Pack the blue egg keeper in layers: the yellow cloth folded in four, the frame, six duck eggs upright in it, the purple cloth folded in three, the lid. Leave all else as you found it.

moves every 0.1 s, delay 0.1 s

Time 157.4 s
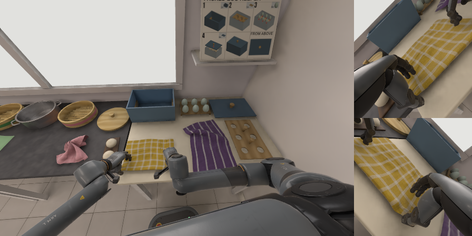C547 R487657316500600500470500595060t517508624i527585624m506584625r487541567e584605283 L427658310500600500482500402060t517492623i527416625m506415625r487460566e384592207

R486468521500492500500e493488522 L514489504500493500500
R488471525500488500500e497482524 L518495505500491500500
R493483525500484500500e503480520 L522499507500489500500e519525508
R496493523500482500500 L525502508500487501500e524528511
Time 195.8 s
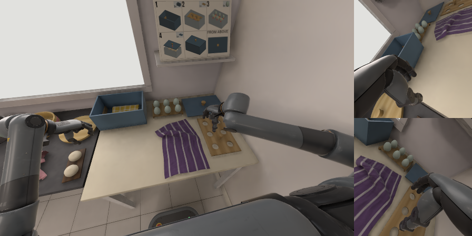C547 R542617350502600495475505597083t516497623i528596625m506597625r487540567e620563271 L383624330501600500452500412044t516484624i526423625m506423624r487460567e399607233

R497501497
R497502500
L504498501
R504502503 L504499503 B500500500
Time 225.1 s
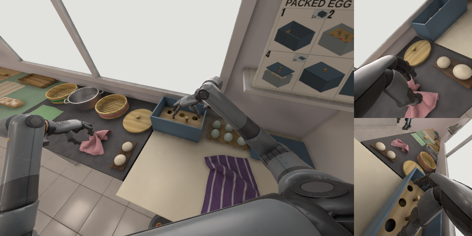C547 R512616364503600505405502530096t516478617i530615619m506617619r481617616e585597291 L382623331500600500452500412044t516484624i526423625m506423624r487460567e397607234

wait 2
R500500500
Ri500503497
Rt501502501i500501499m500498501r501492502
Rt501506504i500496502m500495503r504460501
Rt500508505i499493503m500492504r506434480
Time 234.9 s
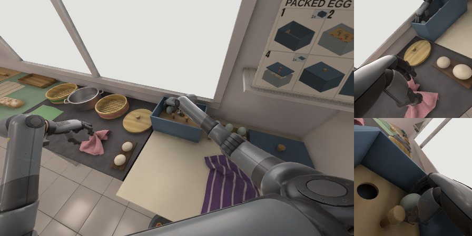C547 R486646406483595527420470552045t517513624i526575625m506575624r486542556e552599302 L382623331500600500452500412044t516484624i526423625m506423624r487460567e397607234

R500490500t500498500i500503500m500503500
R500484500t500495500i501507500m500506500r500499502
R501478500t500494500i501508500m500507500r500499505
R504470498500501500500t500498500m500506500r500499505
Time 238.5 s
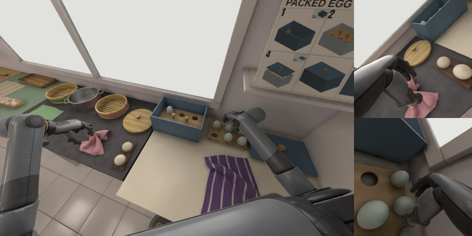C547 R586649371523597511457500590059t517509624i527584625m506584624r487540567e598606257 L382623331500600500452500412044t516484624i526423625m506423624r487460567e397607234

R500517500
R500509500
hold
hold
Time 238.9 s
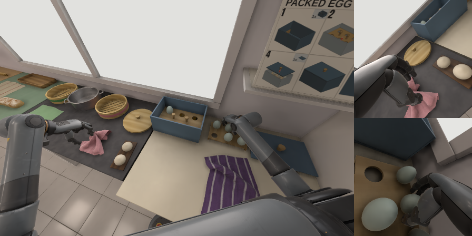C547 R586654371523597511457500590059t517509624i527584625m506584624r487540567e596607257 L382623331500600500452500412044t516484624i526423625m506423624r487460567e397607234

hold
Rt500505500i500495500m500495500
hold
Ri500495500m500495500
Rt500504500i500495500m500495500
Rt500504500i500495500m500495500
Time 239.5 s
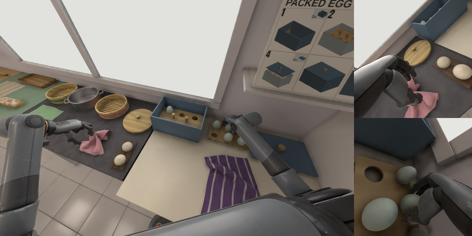C547 R586654371523597511457500590049t517513624i526579625m506579624r487540567e596607257 L382623331500600500452500412044t516484624i526423625m506423624r487460567e397607234

Rt500504500i500495500m500495500
Rt500499500i500495500m500495500
Rt500502500i500499500m500499500
Rt500508499i500497499m500498499r500500498
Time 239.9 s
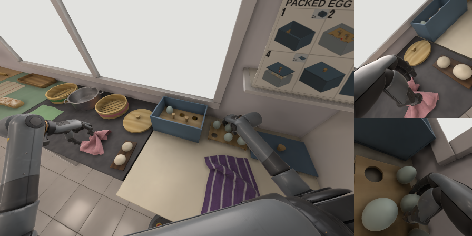C547 R586654371523597511457500590044t517515624i526575625m506575625r487540567e596607257 L382623331500600500452500412044t516484624i526423625m506423624r487460567e397607234

R500500499t501514498i500495499m500497499r500500497
R499494499t501514498i500494499m500495499r500500497
R498483499t501514498i499492499m500493499r500500497
R493470497500499500500r500500497
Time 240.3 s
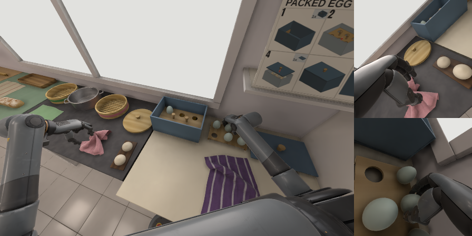C547 R586652371523597511457500590042t517517624i526575625m506575625r487540564e597606256 L382623331500600500452500412044t516484624i526423625m506423624r487460567e396607234

R485461494500498500500m500493498r500500497
R475460490500498500500r500500497
R466464486499497500500
R461468484499496500500r500501497
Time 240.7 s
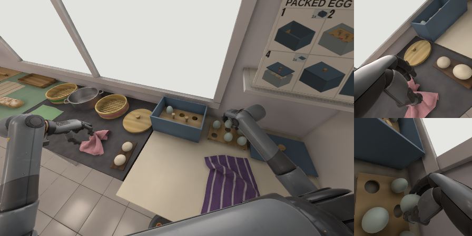C547 R577637368523597512454500589041t517516624i526574625m506574625r487540560e599604256 L382623331500600500452500412044t516484624i526423625m506423624r487460567e396607234

R460469485500495500500
R459471488500495501500
R457472494500495501500r500501499
R456475505500495500500
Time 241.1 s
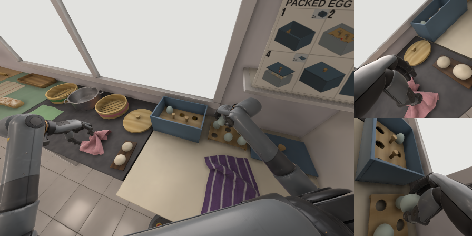C547 R562625362522597513449500586041t517516624i526574625m506574624r487541558e599605258 L382623331500600500452500412044t516484624i526423625m506423624r487460567e397607234

R457480518500494500500
R461487530499494500500
R466493538500494500500
R470497541500494500500
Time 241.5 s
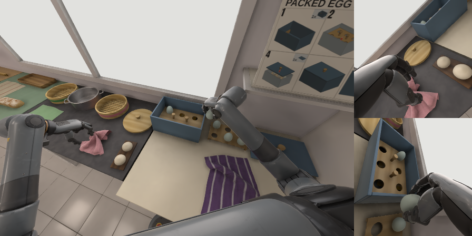C547 R542617371521597514441501581041t517516624i526574625m506574624r487542557e591603279 L382623331500600500452500412044t516484624i526423625m506423624r487460567e397607234

R473501542500495501500
R478510536501496501500
R484523526501496500500
R492530514
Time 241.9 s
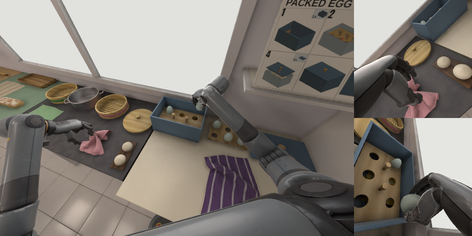C547 R532619387520597516436501577041t517516624i526574625m506574624r487542557e582600291 L382623331500600500452500412044t516484624i526423625m506423624r487460567e397607233

R498528505
R500520500
R501509499
hold
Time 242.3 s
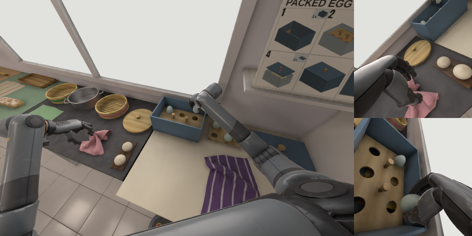C547 R530629390520597516435501576041t517516624i526574625m506574624r487542557e580602290 L382623331500600500452500412044t516484624i526423625m506423624r487460567e397607234

R500500500
hold
R499504500
R498512501
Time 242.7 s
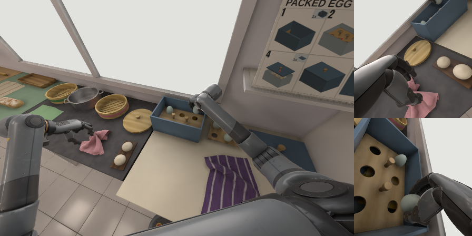C547 R530630390520597516435500576041t517516624i526574625m506574624r487542557e580602290 L382623331500600500452500412044t516484624i526423625m506423624r487460567e397607234

R498521501
R499527500
R500526500
R500521499
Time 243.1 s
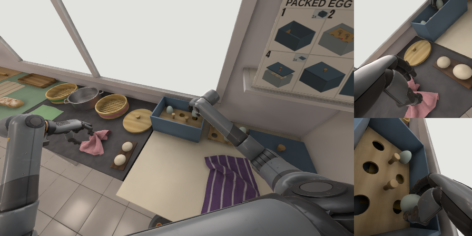C547 R530641391520597516435501576041t517516624i526574625m506574624r487542557e578604288 L382623331500600500452500412044t516484624i526423625m506423624r487460567e397607234

R500515499
R500512500
R500508500
hold
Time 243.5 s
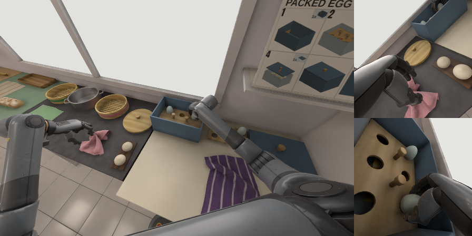C547 R530646391520597516435501576041t517516624i526574625m506574624r487542557e578605287 L382623331500600500452500412044t516484624i526423625m506423624r487460567e397607234

hold
R500502500
R501503500
R501502499
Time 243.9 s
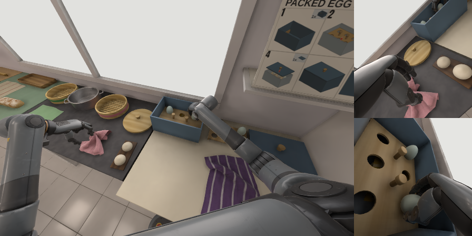C547 R530646391520597517435500576041t517516624i526574625m506574624r487542557e578606287 L382623331500600500452500412044t516484624i526423625m506423624r487460567e397607234

hold
R501502500500500500500
hold
hold
Rt502511499i500495499m500495499
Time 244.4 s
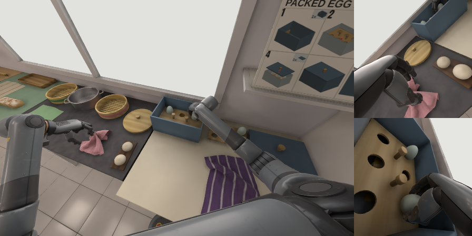C547 R530646391520597517435500576041t517516624i526574625m506574624r487542557e578606287 L382623331500600500452500412044t516484624i526423625m506423624r487460567e397608234

R501501500t500504500i500498500m500498500
R501500500t500499500i500501500m500501500
R501498500t500499500i500501500m500501500
R501495500t500498500i500502500m500502500
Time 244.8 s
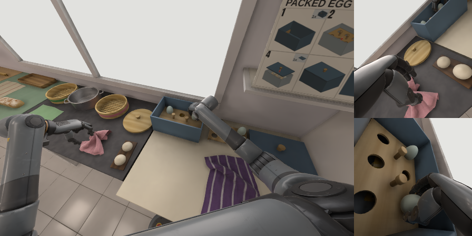C547 R530646390520597517435500576044t517515624i526575625m506575624r487542557e578606286 L382623331500600500452500412044t516484624i526423625m506423624r487460567e397607234

R501490500t500498500i500502500m500502500
R500484500t500495500i501507500m500506500r500499501
R500478500t500495500i501508500m500508500r500499505
R500468501500503501500r500499505
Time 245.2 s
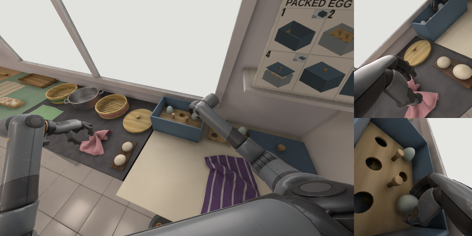C547 R530640390520597517435500576055t517510624i527582625m506581625r487541559e579604287 L382623331500600500452500412044t516484624i526423625m506423624r487460567e397607234

R502459501500505502500r500499506
R507454497502508503500r500499505
R513455491505509504500
R521466484510509505500r500500502e514509476
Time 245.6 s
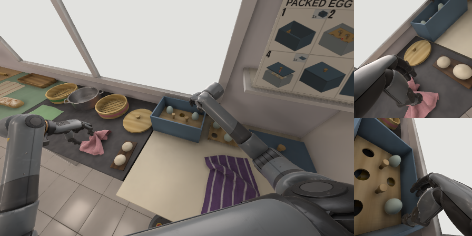C547 R532623389518597518442496581059t517509624i527584625m506584624r487540565e581603289 L382623331500600500452500412044t516484624i526423625m506423624r487460567e397607234

R528480478513509505500r500500501
R536496476512509504500
R541509479508510504500t500501500
R541525487499509503500
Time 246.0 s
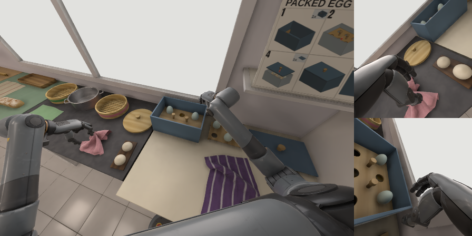C547 R547617380514594532456477587059t517509624i527584625m506584624r487540566e589608270 L382623331500600500452500412044t516484624i526423625m506423624r487460567e397607234

R538535495490508502500
R535539501485507502500
R531539502484506502500
R525531501487504502500
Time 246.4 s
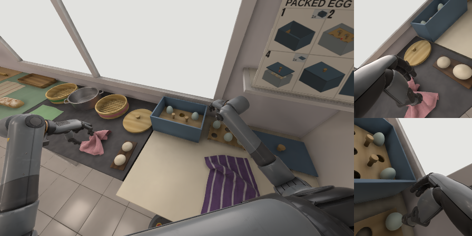C547 R562633378513598513466492594059t517509624i527584625m506584624r487540566e592608267 L382623331500600500452500412044t516484624i526423625m506423624r487460567e397607234

R518521501491503501500
R509510500495502500500
R502503500
hold
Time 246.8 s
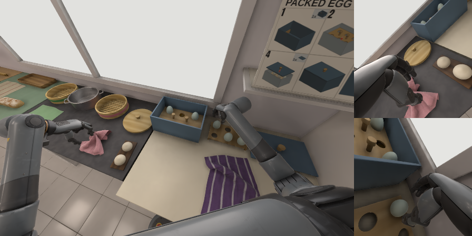C547 R567639378512599504469500595059t517509624i527584625m506584624r487540566e592607269 L382623331500600500452500412044t516484624i526423625m506423624r487460567e396607234

hold
hold
hold
R500511500
R500521500
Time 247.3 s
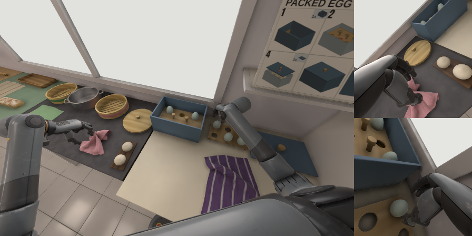C547 R567641379512599504469500595059t517509624i527584625m506584624r487540566e592607269 L382623331500600500452500412044t516484624i526423625m506423624r487460567e397607234

R500527499
R500526500
R500523500
R500517500
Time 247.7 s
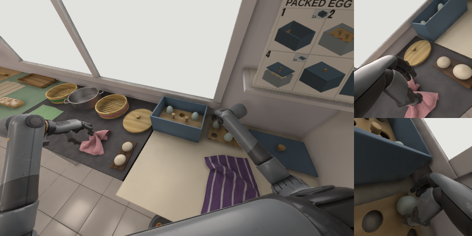C547 R567651378512599504469500595059t517509624i527584625m506584624r487540566e590609267 L382623331500600500452500412044t516484624i526423625m506423624r487460567e397607234

R500509500
hold
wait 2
Rt500505500i500495500m500495500
hold
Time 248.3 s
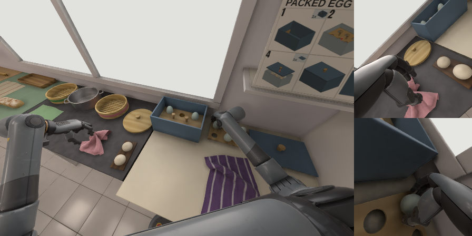C547 R567654378512599504469500595056t517510624i527583625m506583625r487540566e589609267 L382623331500600500452500412044t516484624i526423625m506423624r487460567e397607234

Ri500495500m500495500
Rt500504500i500495500m500495500
Ri500495500m500495500
Rt500499500i500495500m500495500
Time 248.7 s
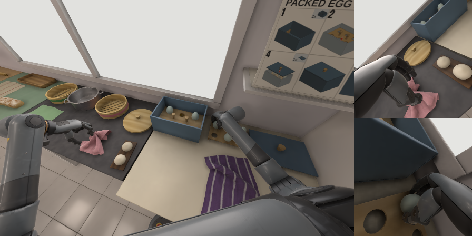C547 R567654378512599504469500595046t517514624i526577625m506577625r487540566e589609267 L382623331500600500452500412044t516484624i526423625m506423624r487460567e397607234

R500500500i499495500m500495500
Rt500501500i500499500m500499500
Rt501508499i500498499m500499499r500500499
Rt501514498i500496499m500497499r500500497
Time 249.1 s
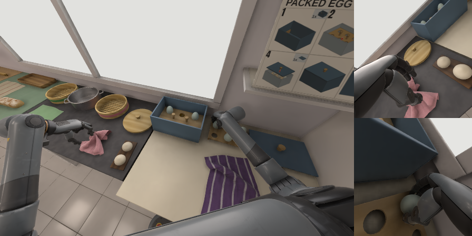C547 R567654378512599504469500595044t517514624i526574625m506575625r487540566e589609267 L382623331500600500452500412044t516484624i526423625m506423624r487460567e397607234

Rt501515498i500494499m500494498
Rt501513498r500500497
R500494497500499500500t501513498i499492499m500492498r500500497
R499484493500498500500r500500497
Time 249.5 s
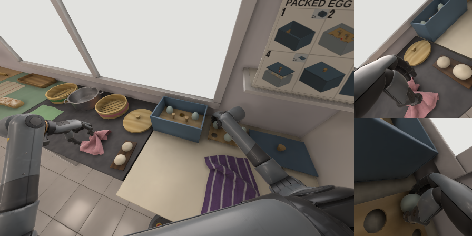C547 R567653378512599504468500595042t517516623i526574625m506574624r487540562e589609266 L382623331500600500452500412044t516484624i526423625m506423624r487460567e397607234

R497471488501497501500r500500497
R494460484501496501500
R488455484503495500500r500501497
R481454487505495500500
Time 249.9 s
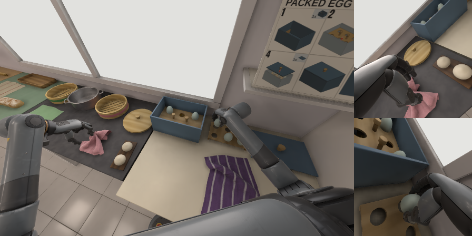C547 R565640373512599506464498593041t517516623i526574625m506574624r487540559e593608264 L382623331500600500452500412044t516484624i526423625m506423624r487460567e396607234

R472457492506494500500
R466461496508494500500m500494499r500501499
R461466500510494500500
R458469503510493501500
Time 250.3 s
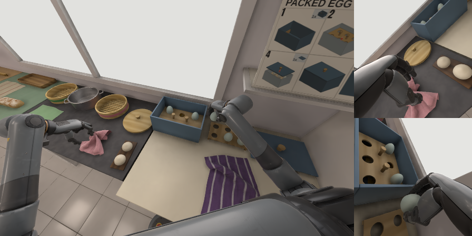C547 R550621370511597520455487588042t517516623i526574625m506574625r487542557e593607264 L382623331500600500452500412044t516484624i526423625m506423624r487460567e397607234

R457471508508493501500
R457473514505493500500
R458475520502493499500
R460476524498493499500
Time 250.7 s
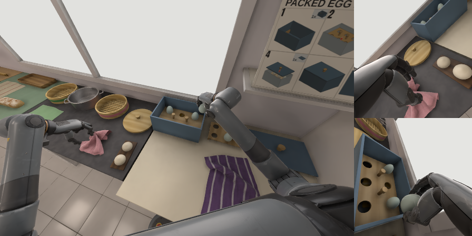C547 R534611375509595529447480582042t517516623i526574625m506574625r487542557e589607272 L382623331500600500452500412044t516484624i526423625m506423624r487460567e397607234

R462478529494493499500
R464480533491493498500
R466488534489492498500
R468499533489490498500
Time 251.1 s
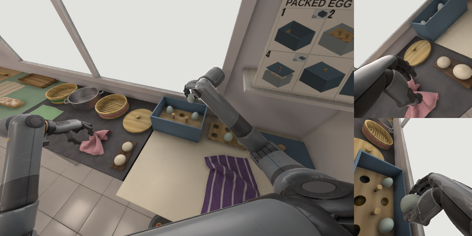C547 R516602390508598517437492577042t517516623i526574625m506574625r487542557e575596299 L382623331500600500452500412044t516484624i526423625m506423624r487460567e397607234

R474516528492488498500
R483533519495487499500
R492545509497488500500
R498549503499489500500
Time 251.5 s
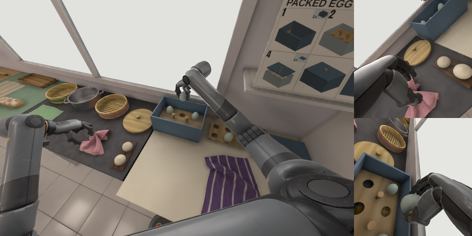C547 R508614398508599509424500565042t517516623i526574625m506574625r487542557e566591306 L382623331500600500452500412044t516484624i526423625m506423624r487460567e397607234

R501545500501490500500
R501535499501492501500
R500521499
R500508499500499500500
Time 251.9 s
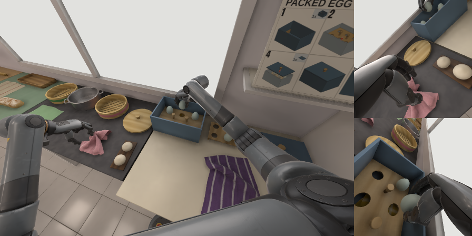C547 R508629399507599511418500557042t517516623i526574625m506574625r487542557e566594304 L382623331500600500452500412044t516484624i526423625m506423624r487460567e397607234

Rt500514498m500493498r500501499
hold
hold
R500510500
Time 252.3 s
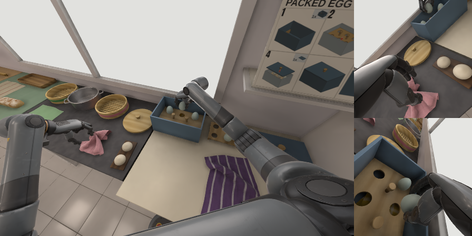C547 R508629398507599511417500556041t516516623i526574625m506574625r486543556e566595304 L382623331500600500452500412044t516484624i526423625m506423624r487460567e397607234

R500520500
R500527500
R500527500
R500523499
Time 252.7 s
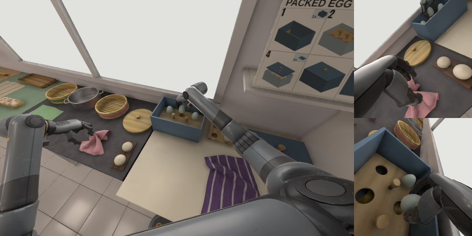C547 R508640399507599510418500557041t516516623i526574625m506574625r486543556e564597302 L382623331500600500452500412044t516484624i526423625m506423624r487460567e397607234

R500517499
R500513500
R500510500
R500505500
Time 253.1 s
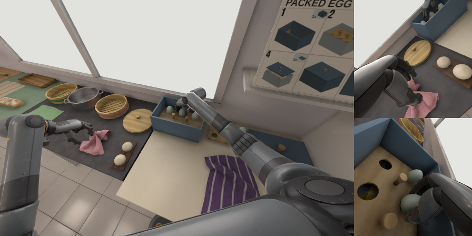C547 R508646399507599511418500557041t516516623i526574625m506574625r486543556e563598302 L382623331500600500452500412044t516484624i526423625m506423624r487460567e397607234

hold
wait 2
R500502500
R500503499
R500503499500499500500
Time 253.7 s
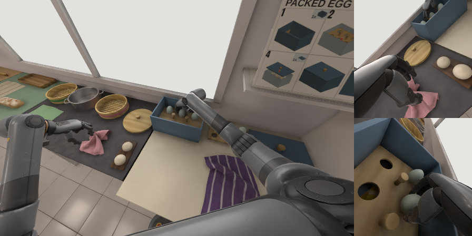C547 R508646399507599511418500557041t516516623i526573625m506574624r486543556e563598302 L382623331500600500452500412044t516484624i526423625m506423624r487460567e397607234

hold
hold
R500502500t502511499i500495499m500495499
Rt501504500i500498500m500498500
